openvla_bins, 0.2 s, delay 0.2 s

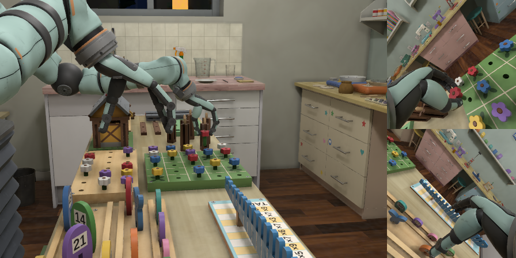R -89 -5 639, 0 98 22, 99 -3 15, 81, tips 13 -10 103, 18 89 104, 3 90 105. L 31 8 1186, -1 97 22, -95 6 -31, 20, tips 13 -24 104, 20 -57 105, 6 -57 105. Base. Camera 334, 0 -98 -22

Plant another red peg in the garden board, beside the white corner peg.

128 128 128 128 128 128 255 128 128 128 128 128 128 128 128 128 128 129 128 128 128 128 18 128 128 128 128 128 128 128 128 128 128 128 128
